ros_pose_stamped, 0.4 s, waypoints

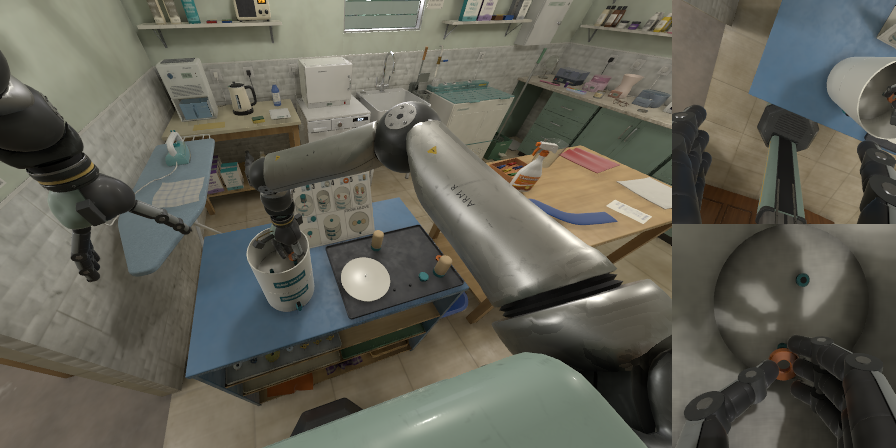R 580 -2 1046, 0 -1 -100, 86 51 0, 11, tips 0 -14 144, 23 12 146, 0 15 147, -23 12 146. L 485 261 1290, 0 1 -100, 35 -94 -1, 126, tips 0 76 145, 23 -74 147, 0 -74 147, -23 -74 147. Base. Head -16 46. Camera 134 -20 1621, 67 -19 -72, -27 -96 0
right_pose: {position: {x: 0.5795, y: -0.0017, z: 1.0460}, orientation: {x: 0.494, y: 0.869, z: -0.004, w: 0.005}}
right_gripper: {position: 0.0114}
right_thumb: {thumb_x: 0.0000, thumb_y: -0.0137, thumb_z: 0.1444}
right_index: {index_x: 0.0230, index_y: 0.0124, index_z: 0.1457}
right_middle: {middle_x: 0.0000, middle_y: 0.0154, middle_z: 0.1472}
right_ring: {ring_x: -0.0230, ring_y: 0.0117, ring_z: 0.1459}
left_pose: {position: {x: 0.4852, y: 0.2614, z: 1.2903}, orientation: {x: -0.984, y: -0.177, z: -0.001, w: 0.003}}
left_gripper: {position: 0.1261}
left_thumb: {thumb_x: 0.0000, thumb_y: 0.0757, thumb_z: 0.1449}
left_index: {index_x: 0.0230, index_y: -0.0741, index_z: 0.1465}
left_middle: {middle_x: 0.0000, middle_y: -0.0741, middle_z: 0.1465}
left_ring: {ring_x: -0.0230, ring_y: -0.0741, ring_z: 0.1465}
base: {forward: 0.0000, left: 0.0000, turn_left: 0.000}
head: {pan: -0.276, tilt: 0.803}

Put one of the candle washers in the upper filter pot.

right_pose: {position: {x: 0.5777, y: -0.0027, z: 1.0161}, orientation: {x: 0.495, y: 0.869, z: -0.002, w: 0.004}}
right_gripper: {position: 0.0000}
right_thumb: {thumb_x: 0.0000, thumb_y: -0.0087, thumb_z: 0.1425}
right_index: {index_x: 0.0230, index_y: 0.0117, index_z: 0.1456}
right_middle: {middle_x: 0.0000, middle_y: 0.0111, middle_z: 0.1453}
right_ring: {ring_x: -0.0230, ring_y: 0.0111, ring_z: 0.1458}
left_pose: {position: {x: 0.4853, y: 0.2609, z: 1.2906}, orientation: {x: -0.984, y: -0.177, z: -0.001, w: 0.003}}
base: {forward: 0.0000, left: -0.0002, turn_left: 0.000}
